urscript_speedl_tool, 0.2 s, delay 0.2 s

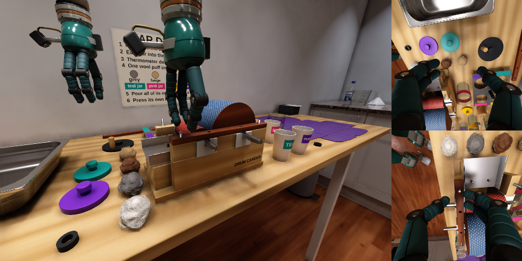R -17 57 252, 2 100 4, -46 -3 89, 26, tips 0 -22 145, 12 21 146, -12 21 146. L -260 18 362, 2 100 -1, -27 1 96, 72, tips 0 49 146, 12 -39 147, -12 -40 147. Base. Head 9 17. Camera 1081, 0 30 96, 100 0 0

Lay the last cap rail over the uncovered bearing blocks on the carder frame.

speedl(in_tool([-0.147, -0.140, -0.025, 0.00, 0.04, 0.18]), a=5) # right
rq_move(196) # right
set_thumb([0.000, 0.000, 0.000]) # right
set_index([0.000, 0.000, 0.000]) # right
set_middle([0.000, 0.000, 0.000]) # right
speedl(in_tool([0.000, 0.000, 0.000, 0.00, 0.00, 0.00]), a=5) # left
rq_move(165) # left
set_thumb([0.000, -0.037, 0.000]) # left
set_index([0.000, -0.001, 0.000]) # left
set_middle([0.000, -0.001, 0.000]) # left
set_base([0.000, 0.000, 0.00])
set_head([0.00, 0.00])
